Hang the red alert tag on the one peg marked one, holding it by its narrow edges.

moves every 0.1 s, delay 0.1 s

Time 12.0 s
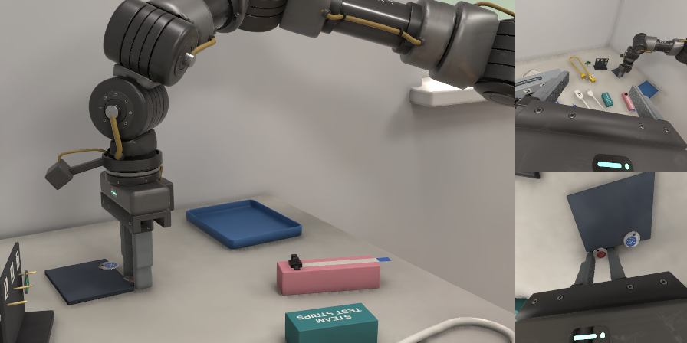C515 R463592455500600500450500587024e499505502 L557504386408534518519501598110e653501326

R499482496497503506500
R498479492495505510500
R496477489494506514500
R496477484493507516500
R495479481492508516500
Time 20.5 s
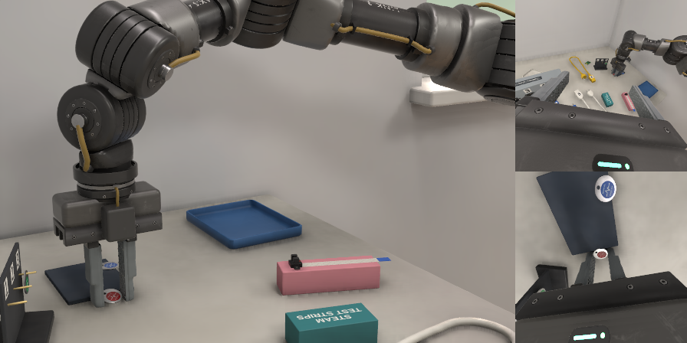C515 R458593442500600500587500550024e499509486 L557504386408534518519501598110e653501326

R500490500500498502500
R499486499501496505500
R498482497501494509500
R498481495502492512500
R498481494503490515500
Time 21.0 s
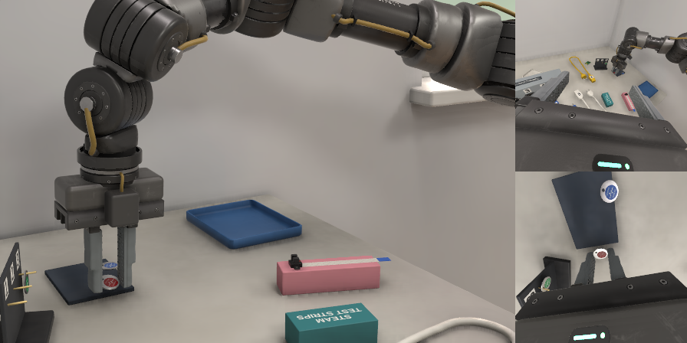C515 R457586441490600501583507556024e501503488 L557504386408534518519501598110e653501326

R497483493503490515500
R497485491503490515500e505485501
R497486489503489515500e506485499
R498487488503489516500
R499488487503490515500
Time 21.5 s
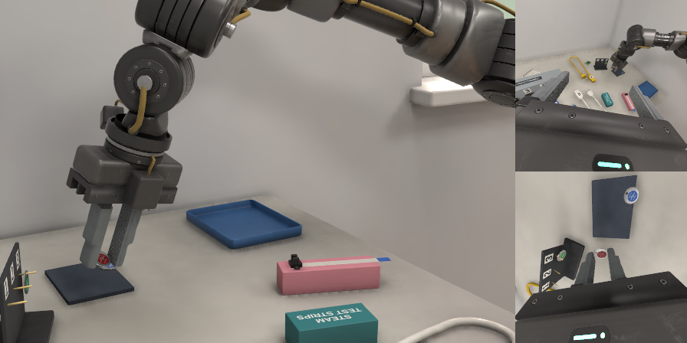C515 R456578436460592501564526572024e503496489 L557504386408534518519501598110e653501326

R499490485503490515500
R498492484503490515500
R498493484503489516500
R499493484503489515500
R499495484502490515500e499506492
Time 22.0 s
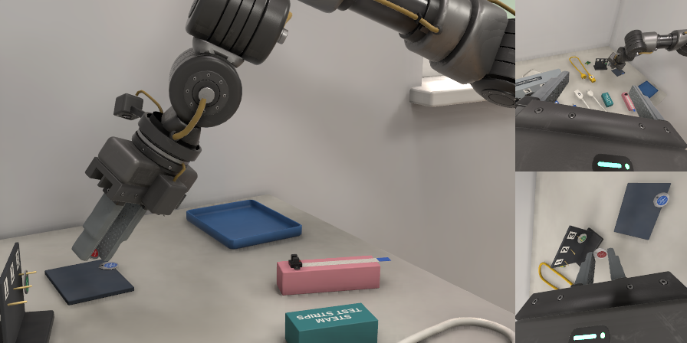C515 R455573428439579497542536583024e505493484 L557504386408534518519501598110e653501326

R499496482502490515500e498508490
R499498483503490516500
R500498482503489516500
R500499483503489515500e499510489
R500500484503490515500e497515491
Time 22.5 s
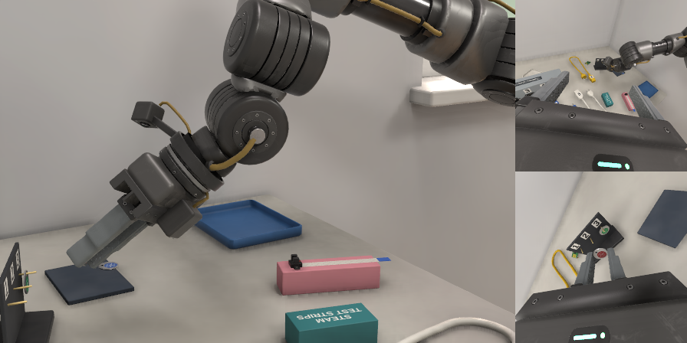C515 R455572419421560486515540590024e505497478 L557504386408534518519501598110e653501326

R500502483502490514500e497517489
R501504482502491513500e498516488
R501504485502493510500e497517491
R501504490501496506500e497514495
R500503495500498503500
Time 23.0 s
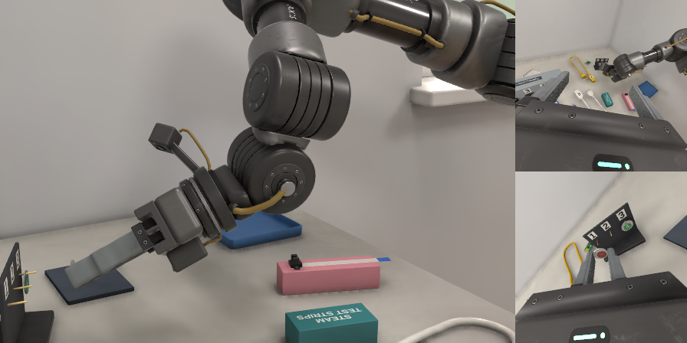C515 R455573411413542476492537593024e504505474 L557504385408534518519501598110e653501326

R500501497
R500500499500499501500
hold
R500500500500500500500
hold
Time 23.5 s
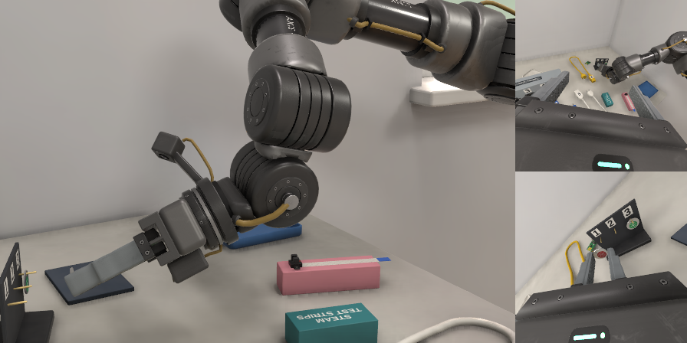C515 R455574409412540475490537592024e503506474 L557504386408534518519501598110e653501326

hold
R497502500
R493505499e496509505
R488510499e492519509
R485513499e491522512
R484511499e492519510
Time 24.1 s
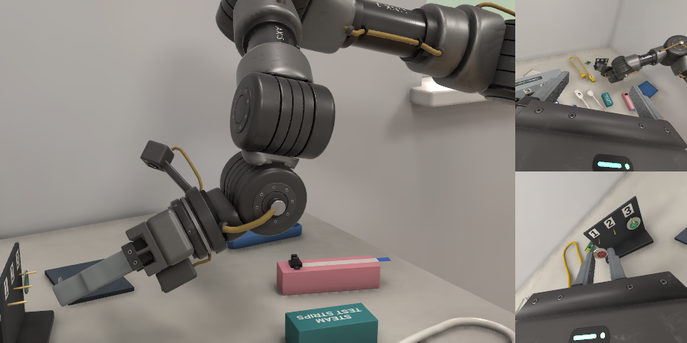C515 R451578409412541475491537593024e501512476 L557504386408534518519501598110e653501326

R486508498e495512508
R491505499
R496502500
R498500500
hold
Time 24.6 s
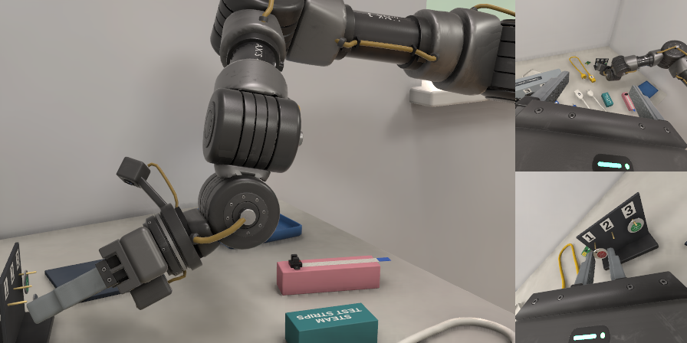C515 R446580408412540475490537592024e500515479 L557504386408534518519501598110e653501326

hold
R500500500
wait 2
R500500500
R499499500
R498499499
R497500499
R497500499
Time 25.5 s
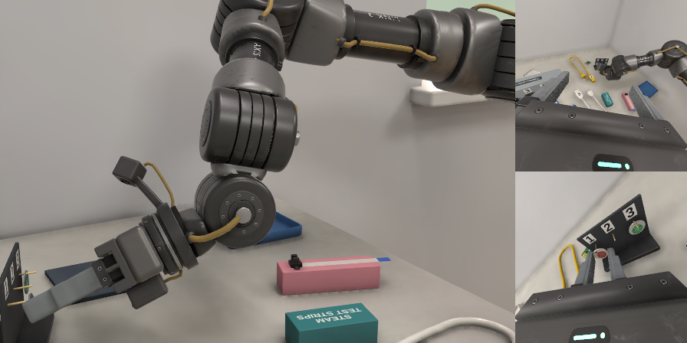C515 R445580408412540475490537592024e500515479 L557504386408534518519501598110e653501326

R496500500
hold
R498500500
hold
hold
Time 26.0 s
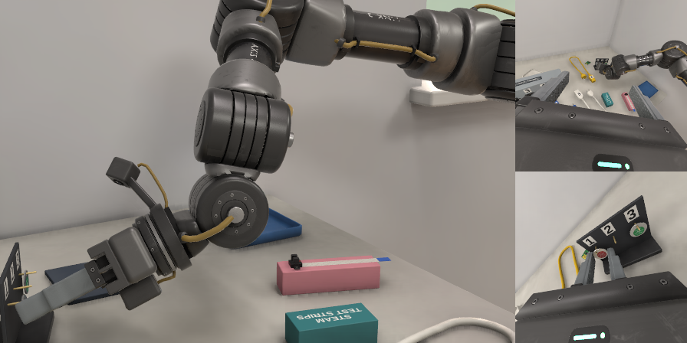C515 R444580408412540475490537592024e500515479 L557504386408534518519501598110e653501326

hold
R499500500
R498500500
R498500500
R498500500500500500510e499503502
R499500500500500500506e498505502
hold
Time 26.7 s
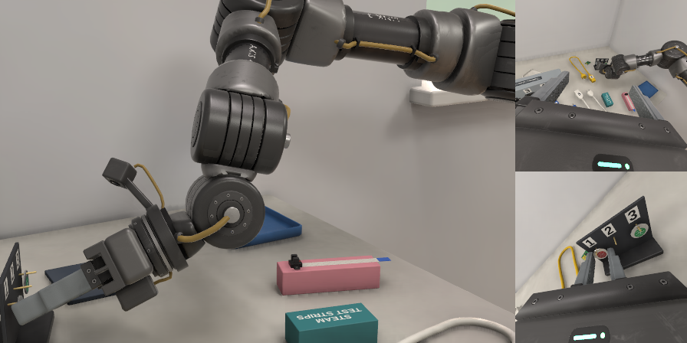C515 R443580408412540475490537592029e499516479 L557504386408534518519501598110e653501326

hold
hold
hold
R502498500
R505496501
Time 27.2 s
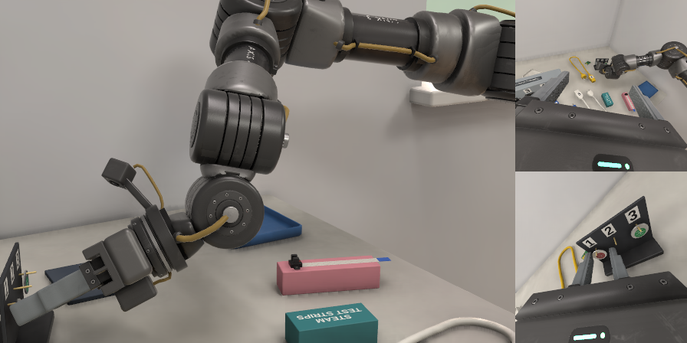C515 R443580408412540475490537592030e499516480 L557504386408534518519501598110e653501326

R510493502500500499500
R515489503501500498530
R523484503503498494500
R528479504505497489500
R532475505506497486500
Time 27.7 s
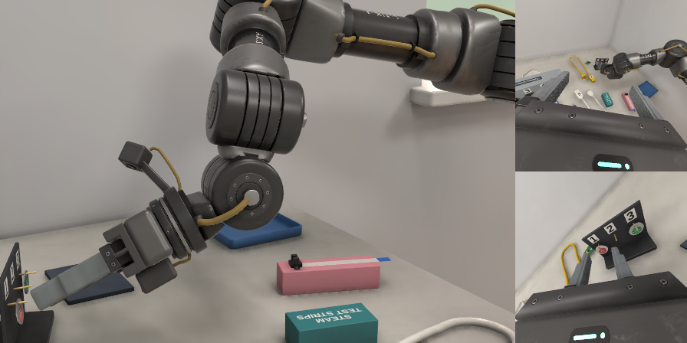C515 R451575409415546474491535593052e500511482 L557504386408534518519501598110e653501326

R532476505507497486500e509467503
R525481503506497488500e510468500
R516487502504499492500e508477500
R508494501502499496500
R503499501501500498500
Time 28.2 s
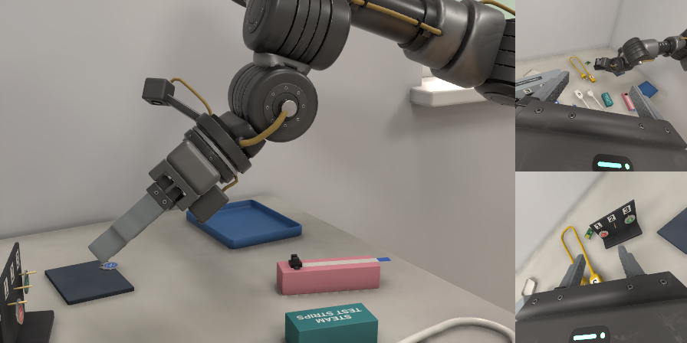C515 R464565411427564475492528596060e503498483 L558504386408534518519501598110e653501326

hold
hold
hold
hold
hold
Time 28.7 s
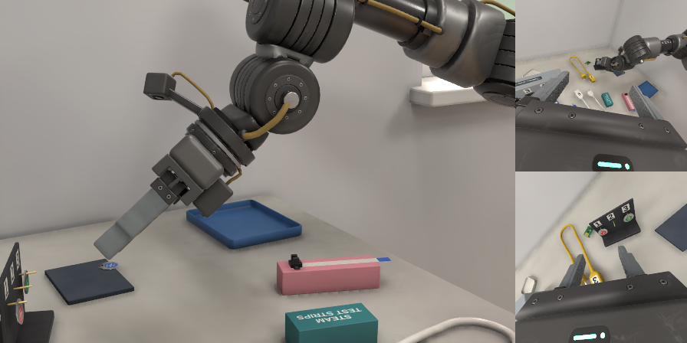C515 R464565411428565476493528596060e503498483 L557504386408534518519501598110e653501326

hold
hold
hold
hold
hold
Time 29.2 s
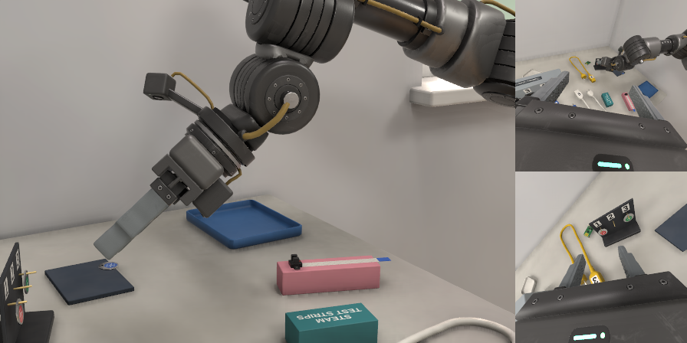C515 R464565411428565476493528596060e503498483 L557504386408534518519501598110e653501326

done
